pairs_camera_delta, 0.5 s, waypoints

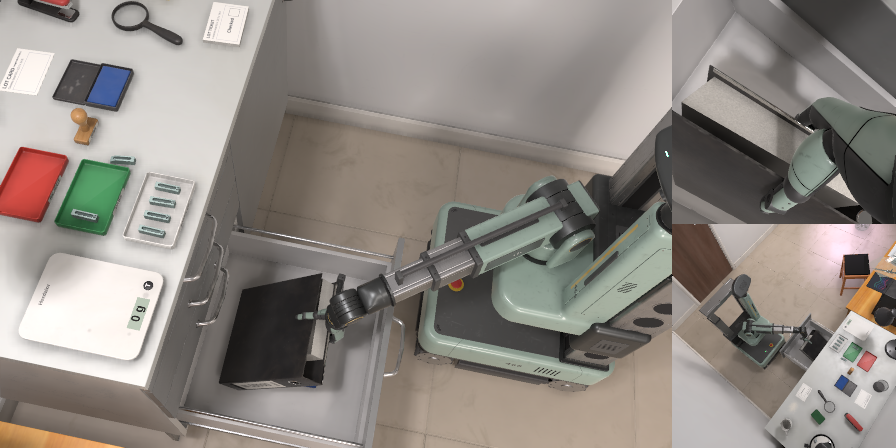R -65 262 1697, -79 15 59, 59 46 67, 73, tips 15 4 126, 21 93 127, 4 89 126, -13 90 122. Camera 2037, 6 -45 -89

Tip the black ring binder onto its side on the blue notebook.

position x=+16 y=+39 z=+65 rotation rx=+2.5 ry=-12.8 rz=+7.4 grip=-16 thumb thumb_x=+2 thumb_y=+29 thumb_z=+0 index index_x=+0 index_y=-14 index_z=+2 middle middle_x=+1 middle_y=-19 middle_z=-3 ring ring_x=+0 ring_y=-7 ring_z=+0
